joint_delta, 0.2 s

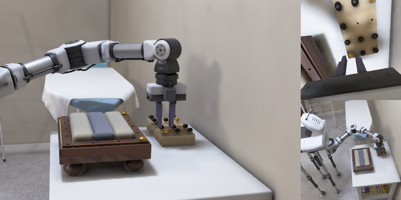R joints -38 104 85 88 76 95 39, 790 -70 71, 0 0 -100, 100 0 0, 26. Torso joints 486. Base. Camera 464 -1185 384, 24 95 -20, 97 -24 2

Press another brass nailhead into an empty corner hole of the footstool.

R500498502502502498499500
